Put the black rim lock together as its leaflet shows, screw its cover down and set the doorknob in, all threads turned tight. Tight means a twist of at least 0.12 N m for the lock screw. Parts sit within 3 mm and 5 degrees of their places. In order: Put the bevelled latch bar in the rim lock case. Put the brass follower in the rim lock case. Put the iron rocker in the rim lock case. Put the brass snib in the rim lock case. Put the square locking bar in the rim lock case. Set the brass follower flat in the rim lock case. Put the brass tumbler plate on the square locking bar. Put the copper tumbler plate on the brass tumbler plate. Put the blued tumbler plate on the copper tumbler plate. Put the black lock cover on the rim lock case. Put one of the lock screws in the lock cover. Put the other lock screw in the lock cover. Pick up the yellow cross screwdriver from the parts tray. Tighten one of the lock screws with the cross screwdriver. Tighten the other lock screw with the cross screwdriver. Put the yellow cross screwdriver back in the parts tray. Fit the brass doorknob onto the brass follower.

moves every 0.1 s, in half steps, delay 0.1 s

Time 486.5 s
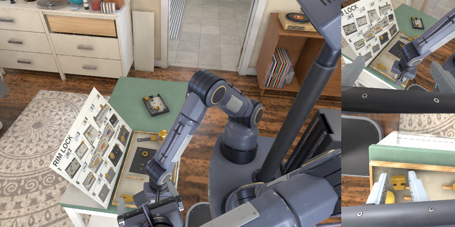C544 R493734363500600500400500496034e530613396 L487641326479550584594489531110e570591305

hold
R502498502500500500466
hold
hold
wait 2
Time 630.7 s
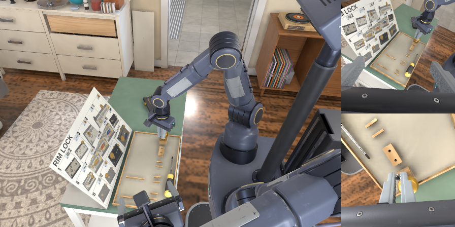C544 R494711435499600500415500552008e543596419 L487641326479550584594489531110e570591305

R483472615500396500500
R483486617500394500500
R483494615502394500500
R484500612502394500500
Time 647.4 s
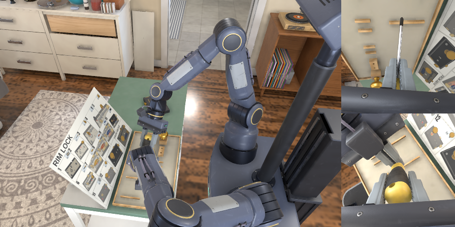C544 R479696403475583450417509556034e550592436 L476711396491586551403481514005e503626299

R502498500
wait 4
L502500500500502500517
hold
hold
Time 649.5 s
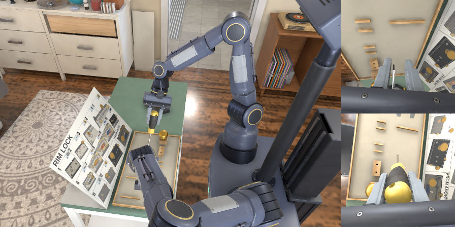C544 R485692437482590461405474485034e557591449 L476711396491586551403481515022e503627299

R521490618539390528500
R521490614537388524500
R521492612534388520500
R523492614532386519500e494506517
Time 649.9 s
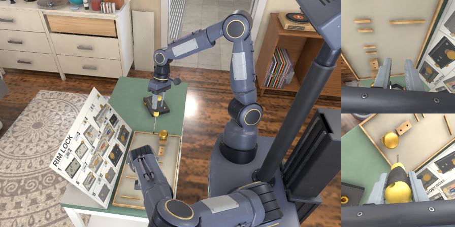C544 R490690460489596475451472417034e560592455 L476711396491586551403481515022e502627299

R523494612530386513500
R520494610529386509500
R521498612527382505500
R520502604522388502500
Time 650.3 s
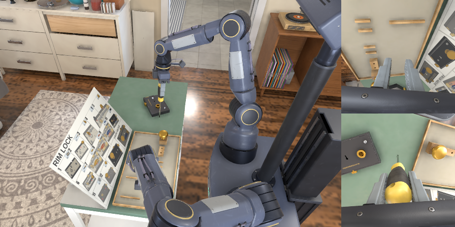C544 R494689484495599489529491405034e559593459 L476711396491586551403481515022e502627299

R518508585518408498500
R513512561514432498500
R508510531508462499500
hold
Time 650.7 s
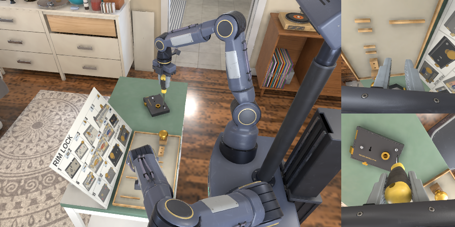C544 R497691500500600499578499438034e556596463 L476711396491586551403481515022e502627299

hold
hold
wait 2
R504500500
R506502503
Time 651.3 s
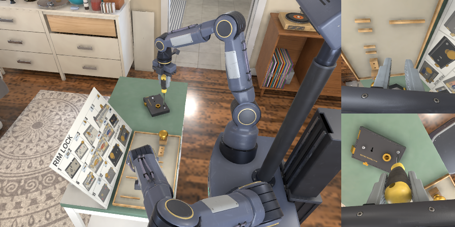C544 R497691500500600499579499439034e556596464 L476711396491586551403481515022e502627299

R509504505
R506506503498500500500
R504506502
R502506500
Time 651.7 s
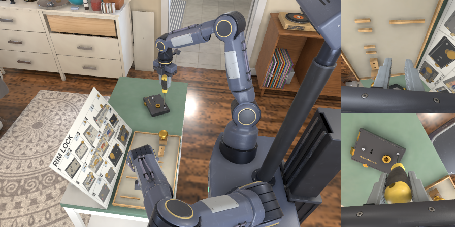C544 R498692501500600499579499439034e556597464 L476711396491586551403481515022e502627299

R502506500
R502506498
R502504498
R502504498
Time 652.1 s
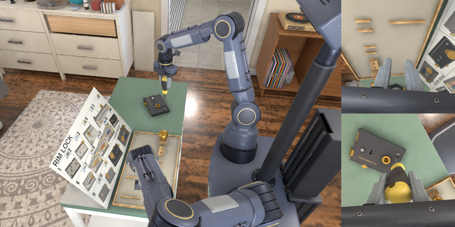C544 R498694502500600499579499439034e555597465 L476711396491586551403481515022e502627299

R502498498500500500500
hold
hold
hold
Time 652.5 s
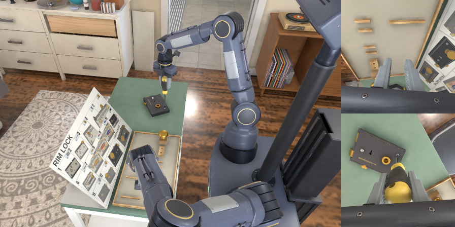C544 R498694501501600499579499439034e555597465 L476711396491586551403481515022e502627299

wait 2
R502500498500548502500
R502504498500596502500
R500504498500620502500
R500504498500622502500
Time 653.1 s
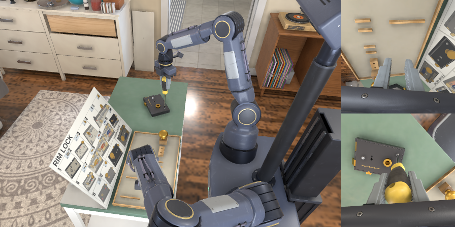C544 R498694501500600499556499417034e554597464 L476711396491586551403481515022e502627299

R500504498500624502500
R500504498500624502500
R500502498500622502500e477500474
R500502500500624502500
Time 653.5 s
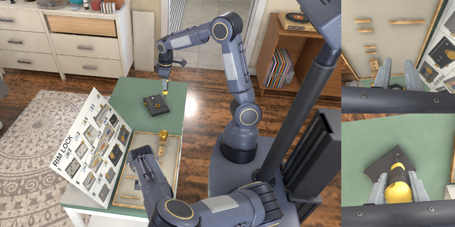C544 R498695501500600499473499404034e552596460 L476711396491586551403481515022e502627299

R500502500500624500500
R500502500502624500500
R500502500502622500500
R500502500502624500500
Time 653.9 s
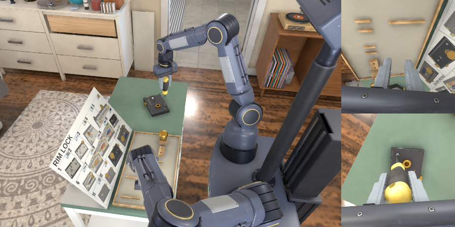C544 R498695501499600500409499459034e547596454 L476711396491586551403481515022e502627299

R500502500502622500500e461510460
R502502500502624500500
R502502500502624500500
R502502502502622500500
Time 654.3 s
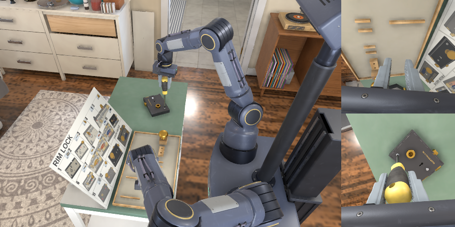C544 R497695501500600500410500543034e541598447 L476711396491586551403481515022e502627299

R502502502500624500500
R502502500500614500500
R502502500502576498500
R502502498502532498500
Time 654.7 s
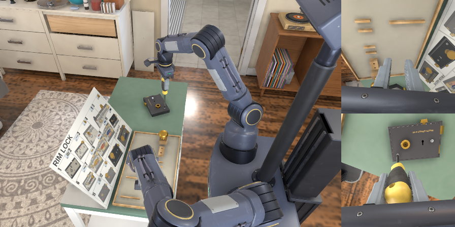C544 R497695501500600500472500596034e533601440 L476711396491586551403481515022e502627299

hold
hold
R504496500500494500500
R504492500500482500500
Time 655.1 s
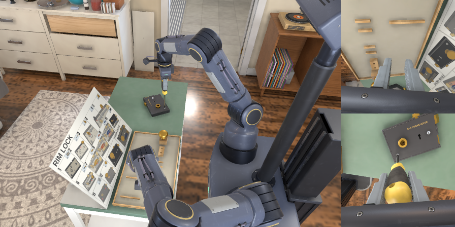C544 R497695501501600501486499599034e531602439 L476711396491586551403481515022e503627299

R504492500500444500500
R502494500500404500500e527484527
R502498500500380500500
R502498498500380500500
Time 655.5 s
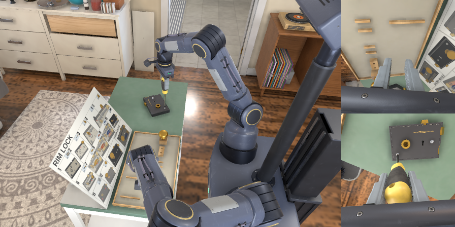C544 R497694501500600501451499587034e535600441 L476711396491586551403481515022e503627299

R504498498500380500500
R504498500500378500500
R502498500500378500500
R502498500498378500500
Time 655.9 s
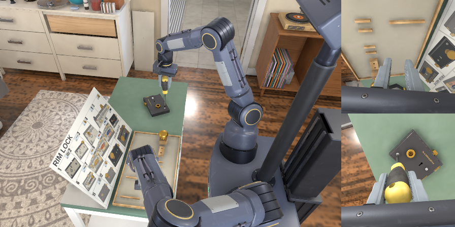C544 R498694501500600501402499520034e543597449 L476711396491586551403481515022e502627299

R502498498498378500500
R504498500500378502500
R502498500500378502500e519500522
R504498500500376500500
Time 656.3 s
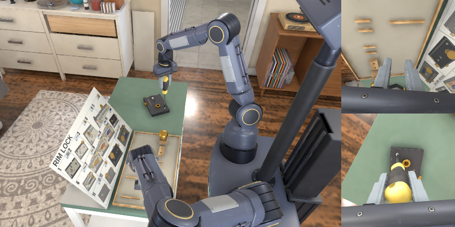C544 R498694501499600500421499438034e550596456 L476711396491586551403481515022e502627299

R502498500500378500500
R502498500500380500500
R502498500500378500500
R502498500500380502500
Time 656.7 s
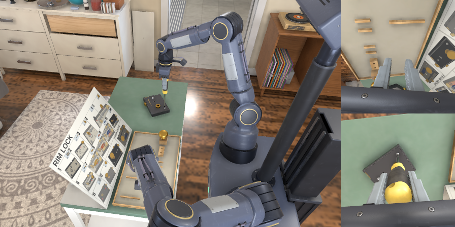C544 R498694501499600499508499400034e554596462 L476711396491586551403481515022e502627299

R502498500500380502500
R502498498500378500500
R502498498500378500500
R502498500500376500500
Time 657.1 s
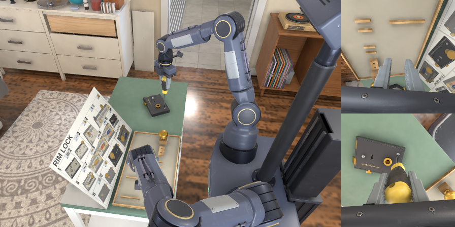C544 R498694501500600499573499432034e555597465 L476711396491586551403481515022e502627299

R502498500500378502500e503502508
R500498500500388502500
R502502498500430502500
R502506500500488500500
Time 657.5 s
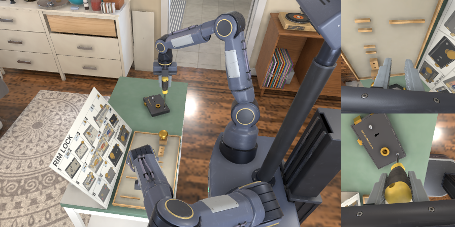C544 R498694501501600499599499510034e557597467 L476711396491586551403481515022e502627299

R502506498500550500500
R502504498500596500500
R502502498500618500500
R502502498500622500500
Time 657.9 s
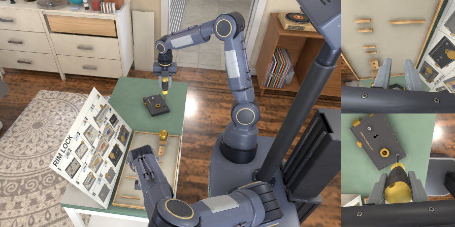C544 R498695502501600499599499487034e556597466 L476711396491586551403481515022e502627299

R502502498500624500500
R502502498500624502500
R502502498500624502500
R500504498500624502500e483498478
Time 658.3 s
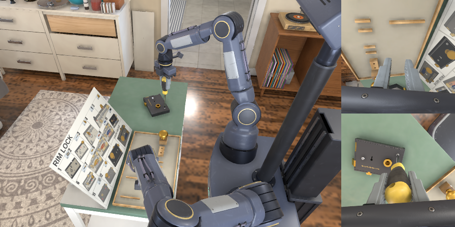C544 R498695501500600499555499416034e554597464 L476711396491586551403481515022e502627299

R500502498500622502500
R500502498500624502500
R500504498500622502500
R500504498500624502500
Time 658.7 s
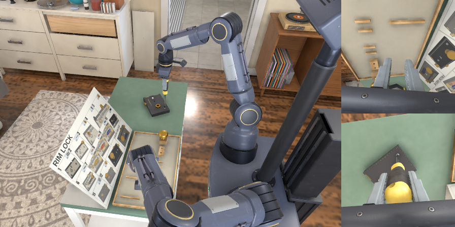C544 R498695501499600499472499404034e551596459 L476711396491586551403481515022e502627299

R500504498502626500500e470500469
R500504500502626500500
R500504500502622500500
R500504500502622502500
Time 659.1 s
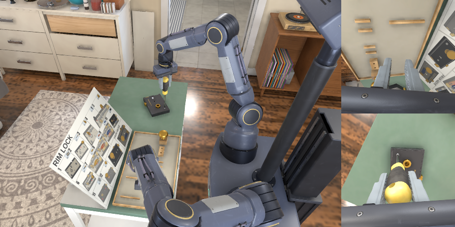C544 R498695501499600500405499470034e545596452 L476711396491586551403481515022e502627299

R500504500502624500500e461512460
R500504502502624500500
R502504502502624500500
R502504502502622500500
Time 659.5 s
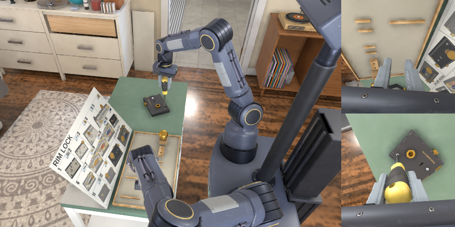C544 R497695501500600500410500544034e540598447 L476711396491586551403481515022e502627299

R502504500502624500500e449526455
R502504500502616500500
R502502500502576500500
R502502500500532500500
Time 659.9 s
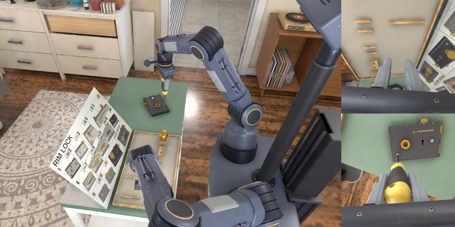C544 R497695501500600501480499598034e530603438 L476711396491586551403481515022e502627299

R502502500500508500500
hold
hold
R502498500500494500500
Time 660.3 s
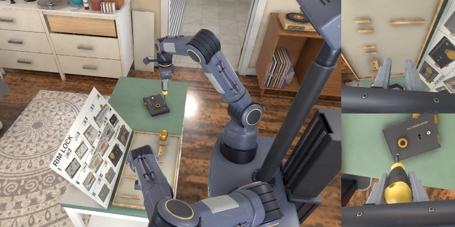C544 R497695501501600501486499599034e530603438 L476711396491586551403481515022e502627299

R504492500500482500500
R504492500500444500500
R504494500500404500500
R502498498500382500500
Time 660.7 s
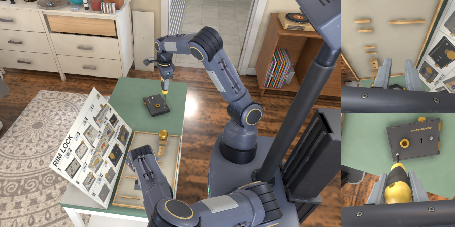C544 R497694501501600501460499592034e532601439 L476711396491586551403481515022e502627299

R502498498500380502500
R502498498500380500500
R504496500500378500500
R502498500500376500500e528492533
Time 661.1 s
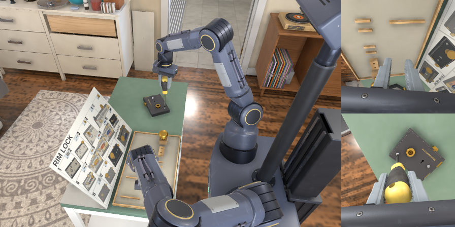C544 R498694501500600501405499531034e541597447 L476711396491586551403481515022e502627299

R502498500500376500500
R502498498500378500500
R504498498498380500500
R504498500498378500500
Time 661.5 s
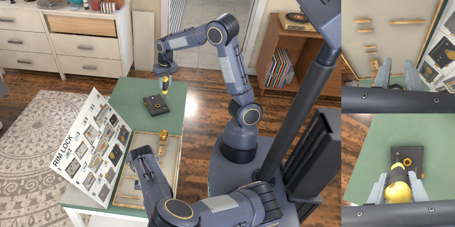C544 R498694501499600500416499446034e547596454 L476711396491586551403481515022e502627299

R502498500500380500500
R502498500500380502500
R502498500500376502500
R502498500500376500500
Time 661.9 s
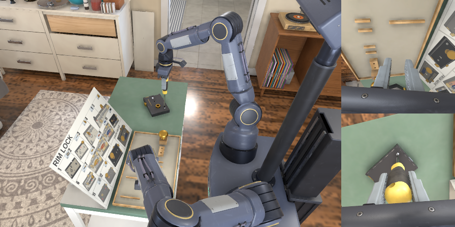C544 R498694501499600499485499401034e552596460 L476711396491586551403481515022e502627299

R502498500500376500500e506504513
R502498500500380500500
R502498500500378502500
R502498500500380502500
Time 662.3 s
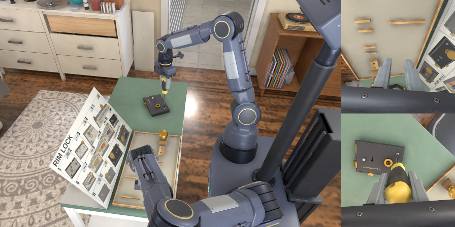C544 R498694501500600499566499425034e554597463 L476711396491586551403481515022e502627299

R502498498500378500500
R502498498500380500500
R500498500500386502500
R502502500500430502500
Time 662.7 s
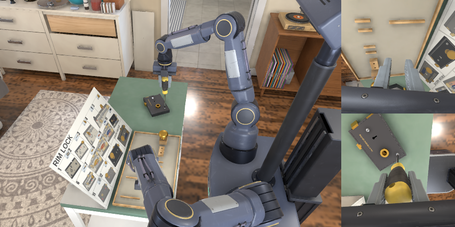C544 R498694501501600499600499501034e556597467 L476711396491586551403481515022e502627299

R502506500500488500500
R502506498500552500500
R502504498500596500500
R502504496500620500500e484498482
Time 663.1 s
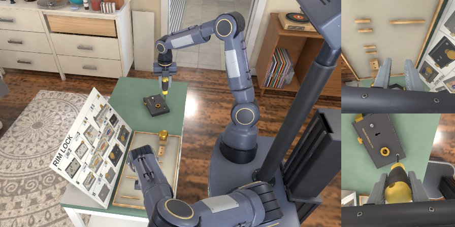C544 R498695502501600499600499498034e556598467 L476711396491586551403481515022e502627299

R502504498500624500500
R502504498500622500500
R502504498500624502500
R502504498500626502500
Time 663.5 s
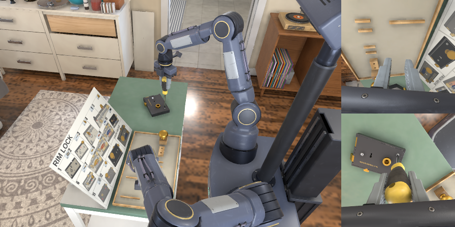C544 R498695501500600499565499424034e554597464 L476711396491586551403481515022e502627299

R500504498500626502500
R500504498500626502500
R500504498500624502500e479498474
R500504498500622502500
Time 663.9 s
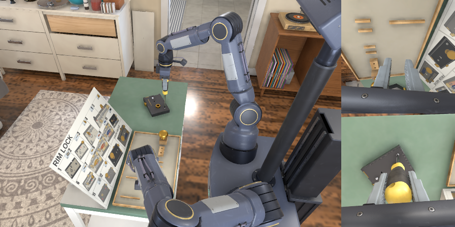C544 R498695501499600499482499402034e552596461 L476711396491586551403481515022e502627299

R500504498500622500500
R500504498502626500500
R500504500502624502500
R500504500502624502500
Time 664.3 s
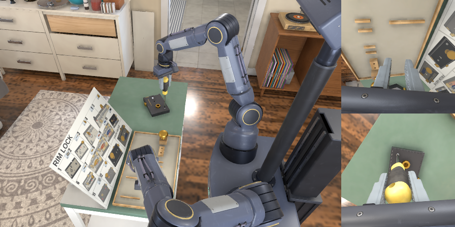C544 R498695501500600500414500449034e548596455 L476711396491586551403481515022e502627299

R500504500500626502500e462508462
R500504500502626500500
R500504500502624500500
R500504500502624500500
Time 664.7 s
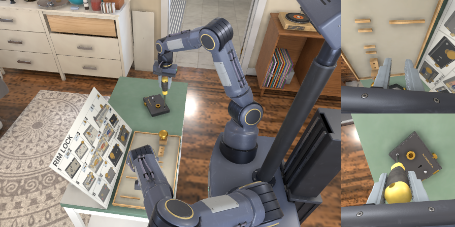C544 R497695501500600501406500533034e541597448 L476711396491586551403481515022e502627299

R502504502502626500500
R502504502502624500500
R502504500502614500500
R502502500502574500500
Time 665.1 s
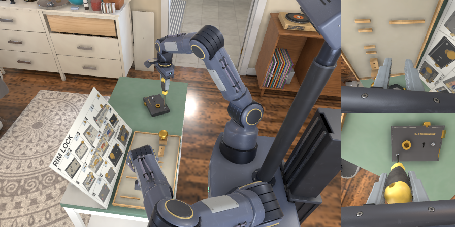C544 R497695501500600500464500593034e533601441 L476711396491586551403481515022e502627299

R502502500500532500500
R502502500500508500500
hold
hold
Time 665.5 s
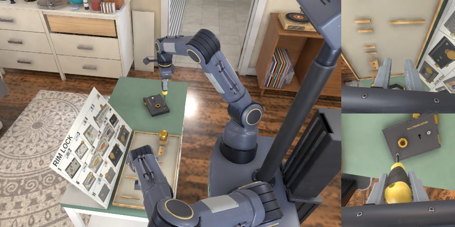C544 R497695501501600501486499599034e530603438 L476711396491586551403481515022e502627299

R504498500500496500500
R504492500500482500500e504498500
R504492500500444500500
R502494500500404500500
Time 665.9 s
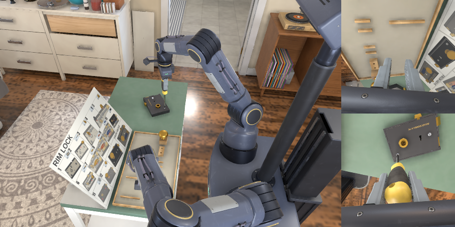C544 R497694501501600501476499597034e530603438 L476711396491586551403481515022e502627299

R502498500500384500500
R502498500500380500500
R504498498500380500500
R502496498500378502500
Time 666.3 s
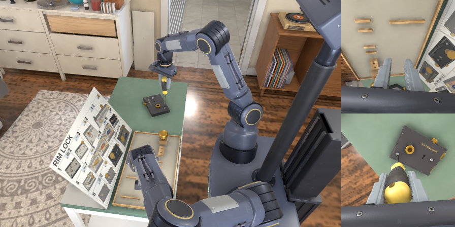C544 R497694501500600501414500550034e538598444 L476711396491586551403481515022e502627299

R502498498498376502500
R502498500500380500500e526496531
R504498500500380500500
R504496498500378500500
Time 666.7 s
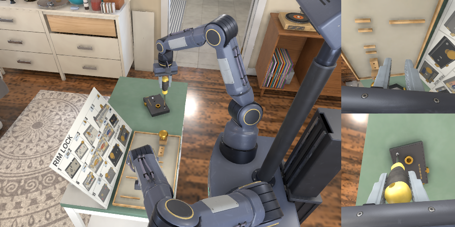C544 R498694501499600501406499466034e546596452 L476711396491586551403481515022e502627299

R504498500500378500500
R502498500500378500500
R502498500500376500500
R502498500500376500500
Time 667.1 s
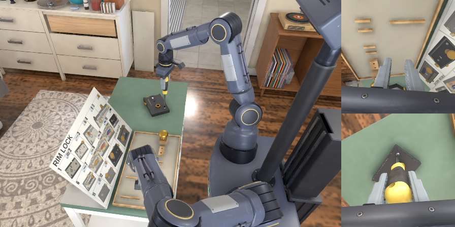C544 R498694501499600499465499406034e551596458 L476711396491586551403481515022e502627299

R502498500500380502500
R502498500500380502500e506502513
R502498500500378500500
R500498498500378500500
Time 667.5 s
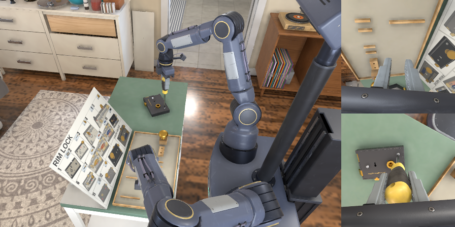C544 R498694501499600499548499412034e554596462 L476711396491586551403481515022e502627299

R502498500500376500500
R502498500500378500500
R502498500500376500500
R502498498500386502500
